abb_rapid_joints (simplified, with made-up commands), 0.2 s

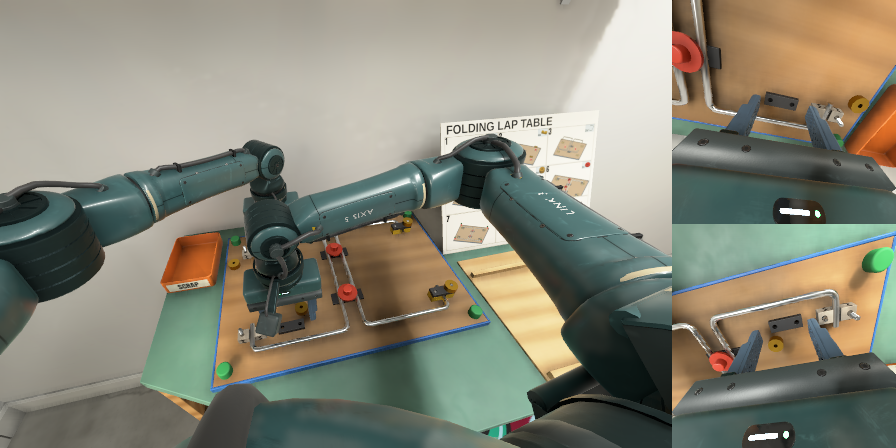R joints 86 22 -97 112 -96 84 -84, 358 -29 43, -1 0 -100, 10 100 -1, 64. L joints 88 -5 -101 49 97 -81 47, 551 -41 43, 0 -1 -100, 10 99 -1, 64. Torso joints 334. Base. Head -19 41. Camera 109 -27 470, 71 -24 -66, -32 -95 0
T_ROB_R: MoveAbsJ [85.8,21.8,-96.6,112.0,-96.1,84.2,-83.7], v10, fine, tool0;
T_ROB_R: g_MoveTo 63.9;
T_ROB_L: MoveAbsJ [88.5,-4.6,-101.1,48.6,96.5,-80.6,47.0], v10, fine, tool0;
T_ROB_L: g_MoveTo 63.9;
Set_torso [334.3];
Set_base [0.0,0.0,0.0];
Set_head [-18.9,41.3];

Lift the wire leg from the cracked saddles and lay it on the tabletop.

T_ROB_R: MoveAbsJ [87.4,25.6,-95.2,111.6,-94.0,85.3,-88.1], v200, fine, tool0;
T_ROB_R: g_MoveTo 23.9;
T_ROB_L: MoveAbsJ [91.1,1.1,-99.8,55.6,96.8,-82.5,48.0], v200, fine, tool0;
T_ROB_L: g_MoveTo 66.9;
